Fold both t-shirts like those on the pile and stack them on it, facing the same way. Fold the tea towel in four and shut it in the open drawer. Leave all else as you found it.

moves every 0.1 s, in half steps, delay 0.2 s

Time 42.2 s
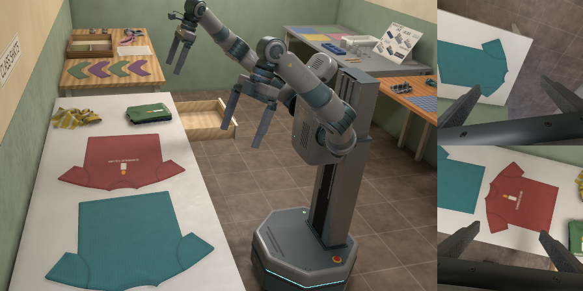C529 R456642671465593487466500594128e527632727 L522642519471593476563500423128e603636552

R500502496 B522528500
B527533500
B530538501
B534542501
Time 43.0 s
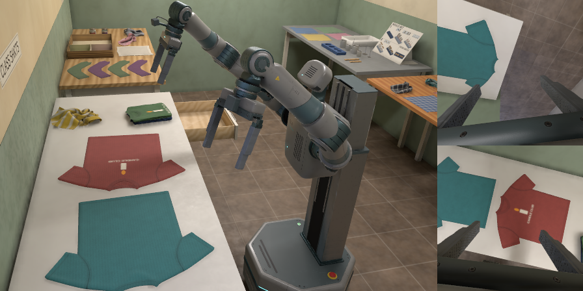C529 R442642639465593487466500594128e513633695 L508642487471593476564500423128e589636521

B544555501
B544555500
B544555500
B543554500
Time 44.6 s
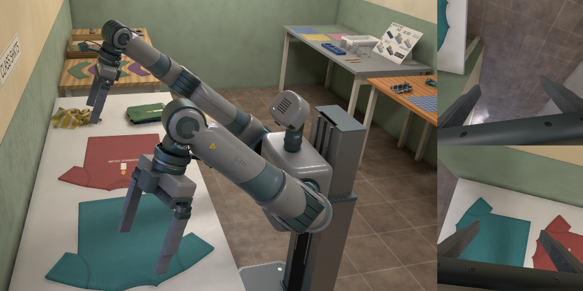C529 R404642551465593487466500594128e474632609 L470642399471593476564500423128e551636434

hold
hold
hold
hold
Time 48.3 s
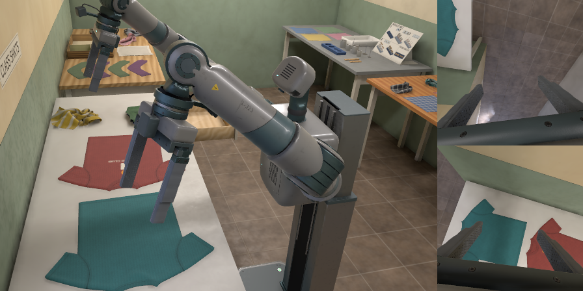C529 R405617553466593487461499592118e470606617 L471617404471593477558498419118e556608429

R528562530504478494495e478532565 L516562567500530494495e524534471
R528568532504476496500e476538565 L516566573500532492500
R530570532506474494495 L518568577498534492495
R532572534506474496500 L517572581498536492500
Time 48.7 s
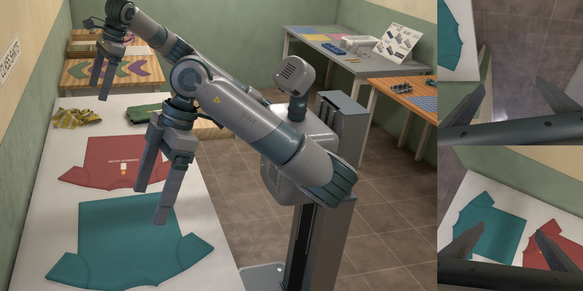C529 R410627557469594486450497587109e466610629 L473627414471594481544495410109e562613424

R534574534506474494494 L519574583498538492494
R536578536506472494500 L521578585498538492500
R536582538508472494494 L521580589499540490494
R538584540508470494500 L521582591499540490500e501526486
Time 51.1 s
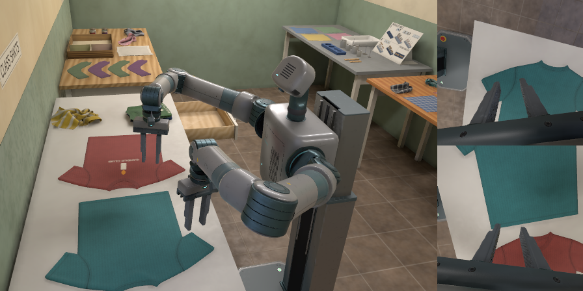C529 R443711593495600493400495502042e462658680 L492711500492600500419493442042e533633425

R526558528506480498497 L518558561500528494497e431522546
R525554525504480498500 L517554555500526494500
R523550521504482498497 L515550551500524494497
R521544521504484498500 L513546547498522496500
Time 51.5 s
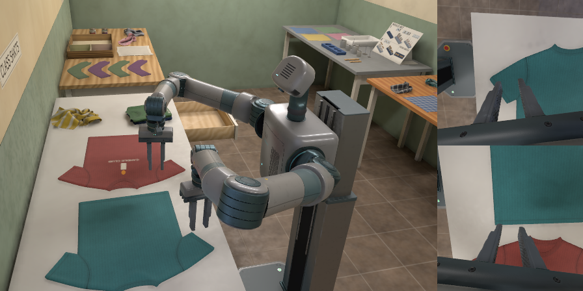C529 R448723598498600497401498487035e463664683 L495723513496600500409497460035e520636433

R519540517504486498500 L512540543498520496500
R513526513502490498500 L508528529500514498500
hold
hold
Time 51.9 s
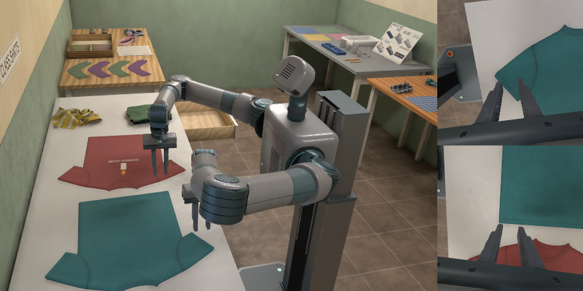C529 R451731602499600499403499477032e465668686 L497731521500600500404499472032e510640441

hold
hold
hold
L502498500
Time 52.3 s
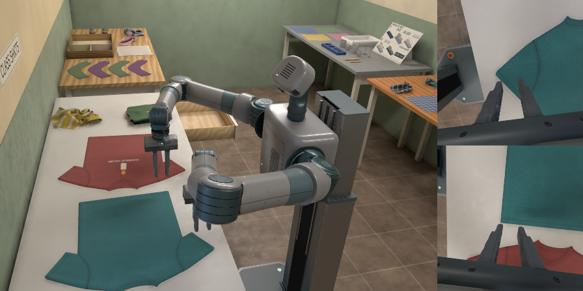C529 R452733603500600500403500475032e465669687 L497733523500600500403500475032e508641442

R502498498
R502498496 L502498496
R502498494
hold
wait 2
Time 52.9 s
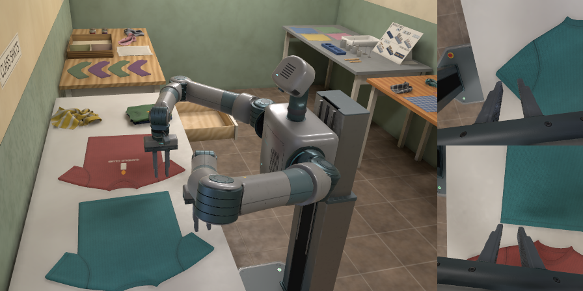C529 R452733602500600500403500475032e465669686 L497733522500600500403500475032e509641442

hold
R504514500 L504516500
R504532500 L508536502
R506556500 L510558503
R504568498e498528496 L510570503
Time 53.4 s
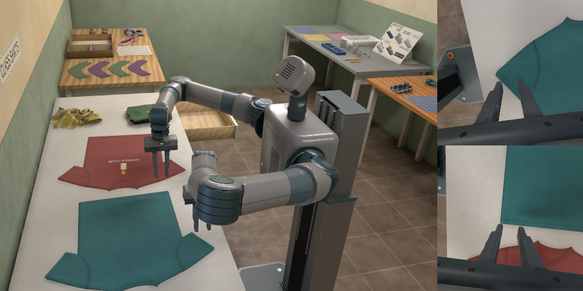C529 R452734602500600500403500475032e465670686 L497733522500600500403500475032e509641442

R506576500e500534498 L510576503
R506576498 L512578503
R506570500 L510572505e479552509
R506558500 L510560503
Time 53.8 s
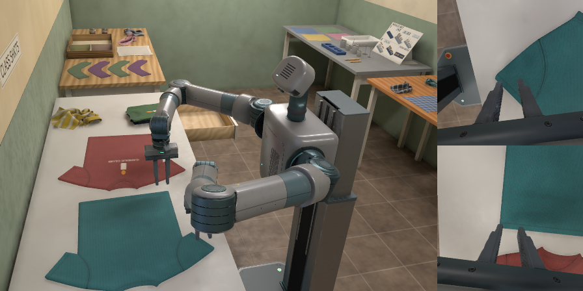C529 R452744602500600500403500475032e465674686 L498744523500600500403500475032e505649443

R504538500 L506538502
hold
hold
hold
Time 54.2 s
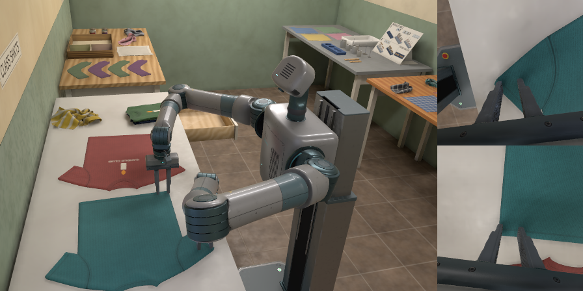C529 R453755602500600500403500475032e465680686 L499755523500600500403500475032e502657444

R502498498502500500500
hold
hold
hold
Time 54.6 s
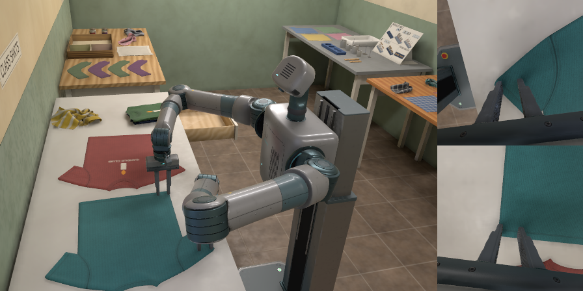C529 R453756602500600500403500475032e465680686 L500756523500600500403500475032e502658444

L502500500
R502500500 L502502500
R502502500 L502504500
R502506500 L502506498
R502506500 L502506498
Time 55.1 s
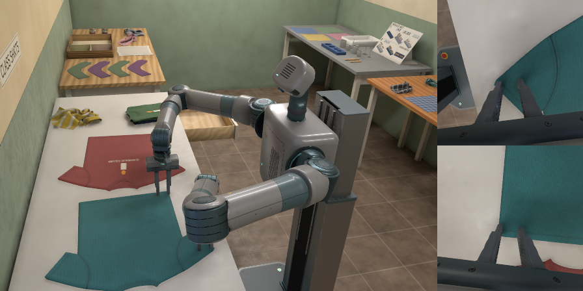C529 R453756602500600500403500475032e465680685 L500756523500600500403500475032e502658444

L502506500
R502504500 L502506500
hold
hold
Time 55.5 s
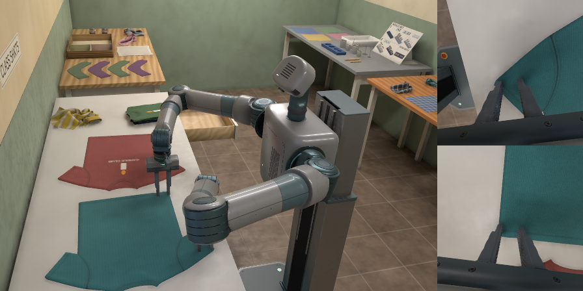C529 R453756602500600500403500475032e465681685 L500756523500600500403500475032e502658444

hold
R502502498500500500495 L502504498498500500495
R500502498 L500504498
R500502498500500500495 L498504498500500500496
R498502498 L496504498500500500500
R498502498500500498496 L496502498500500500496
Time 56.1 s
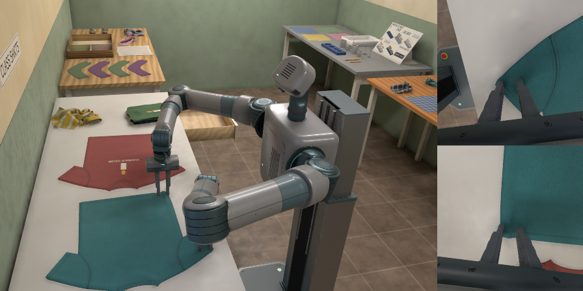C529 R453756602499600500403500475027e465681685 L500756523500600500403500475027e502658445

R496502498 L496504498
R496504498500500500497 L496504498500500500496
R496504498 L496504498
R496502500500500500495 L496504498500500500496
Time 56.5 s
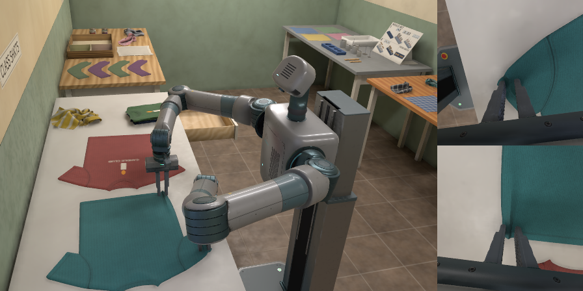C529 R452756602500600500403500475019e464681685 L499756523500600500403500475019e502658444

R496502500 L496504498
R496504500500500500497 L494504498500500502497
R496504498 L494504496
R496504498500500500497 L494504496500500500497
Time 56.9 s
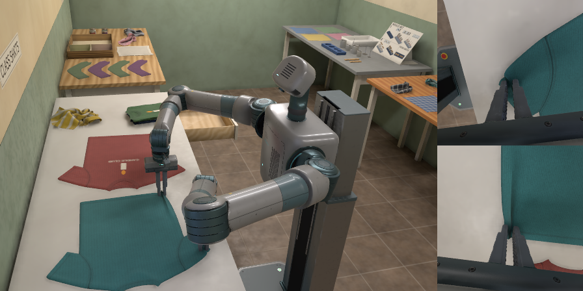C529 R452756602500600500403500475011e464681685 L498756523500600500403500475012e502658444

R496502498
R496504500 L496504498
R496504500 L496504498
R496504500 L496504498
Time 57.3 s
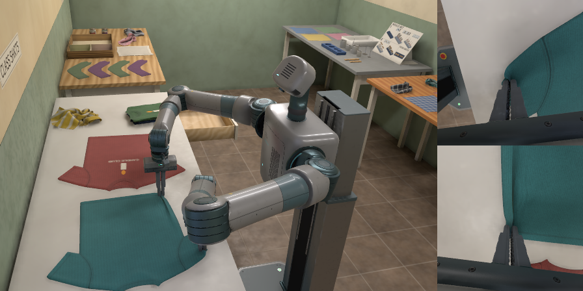C529 R451756601500600500403500475004e464681684 L497756523500600500403500475004e503658444

hold
hold
R500502500
hold
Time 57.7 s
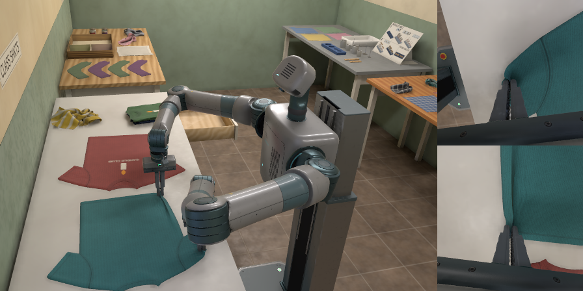C529 R450756601500600500403500475004e464681684 L496756523500600500403501476004e503658444

hold
R500498500500500496500 L500490498
R500494500500500494500 L498476498500498498500
R500488498500500492500 L494460498500500496500
R498484498503500490500 L490450497502500492500
R496480498503500490500 L484442495502500492500
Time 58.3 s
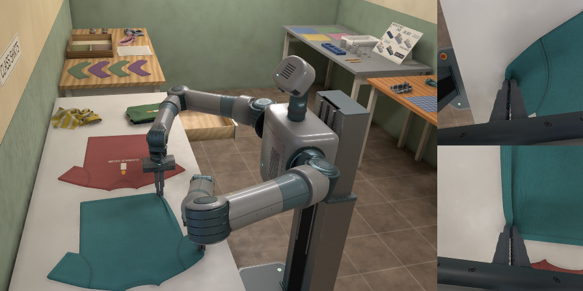C529 R450756601501600500403501475004e464681684 L496755522501600500403501475004e503657444

R494480498505500488500 L476440493503500490500
R490480495505500488500 L467436488503500490500
R486478495505500486500 L457436485503500488500
R482478495503500484500 L443438483503500486500
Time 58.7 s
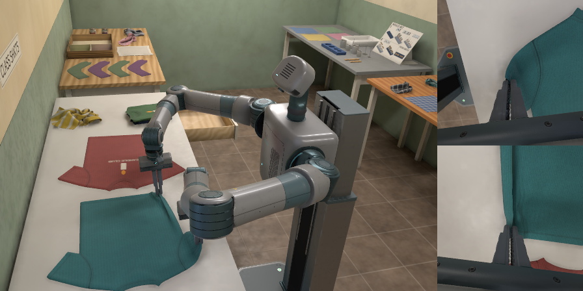C529 R449754601507600502403507475004e463679682 L493746522505600501403505475004e505651442

R478476493503500484500 L433440480503500486500
R477478491503500484500 L421446477503500486500e495486510
R473480490505500484500 L411452473503500486500e489492515
R471484490505500484500 L404462470505500486500e481504521
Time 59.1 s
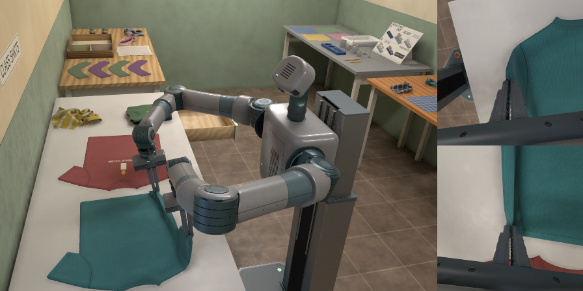C529 R446750600516599504404516475004e460678679 L485736519513599503404513475004e507647441

R469488490505500484500 L398472470505500486500e472512528
R467490490505500484500 L394484468505500486500e464520538
R467494490505500482500 L394496468503500488500
R467498490505500482500 L396510468503500488500
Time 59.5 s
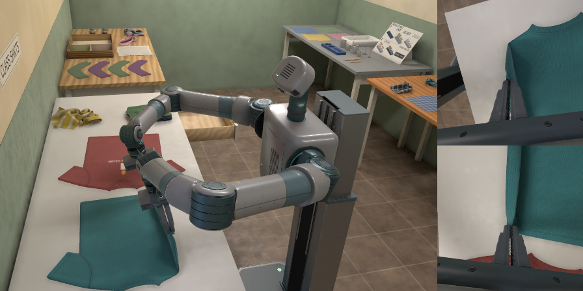C529 R441748599525597506406526476004e457677673 L469729514522598505406522476004e505647444

R471502490505500484500 L402520470503500488500
R473506490505500484500 L409532473503500488500
R476508493505500486500 L419542475503500488500e448550571
R478510495505500486500 L431550478501500488500
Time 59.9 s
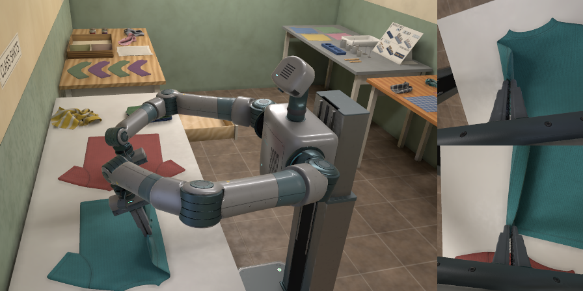C529 R435747597535593509410536477004e454678665 L451730509529595508408530477004e498652452

R482512495505500486500 L441554481501500488500
R486514495505500486500 L453556485501500490500
R490514495503500486500 L463558488501500490500
R494514496503500488500e490508459 L475556491500500492500
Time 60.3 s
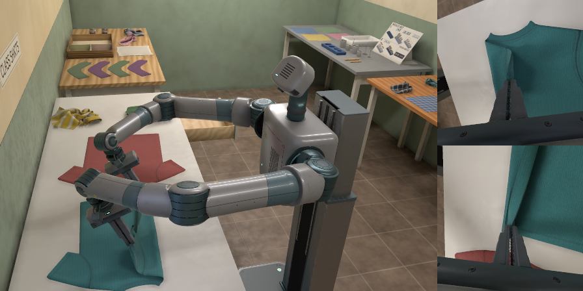C529 R430749596543590511413544478004e452680657 L438737505537592510411538477004e490660463

R496512498503500490500e490502461 L482552493500500492500
R498512500502500492500e492494467 L490548495500500494500
R500508498502500492500e494496470 L496542498502500494500
R502506500e495500478 L500528498
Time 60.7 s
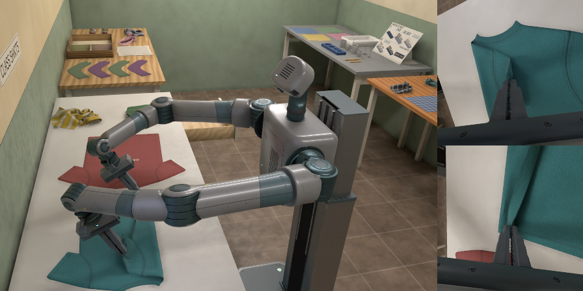C529 R429752595550586512417551479004e450681651 L432747504543590511413544477004e485670473

Re497500484
hold
L504500500498500502500
hold
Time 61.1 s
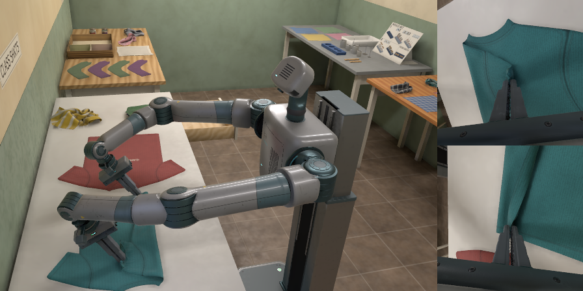C529 R428753595553584513419554479004e450680649 L431752504545588512414547478004e483675478

hold
L504498498500500500500
hold
R502498498500500500510 L504498498500500500505
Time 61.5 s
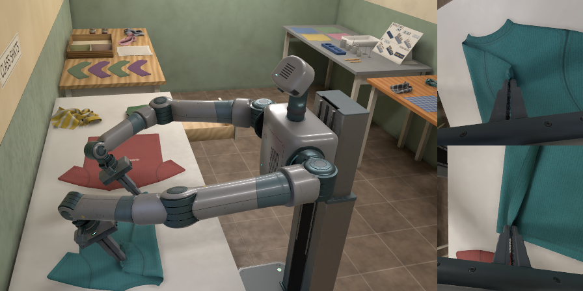C529 R428753595553584513419554479004e449680649 L431753504545589511414546478004e483675478

R502498498500500500505 L504496500
R500496498 L502496500500500498509
R500494498500500500507
R500494498500498500514 L502496500502500498507
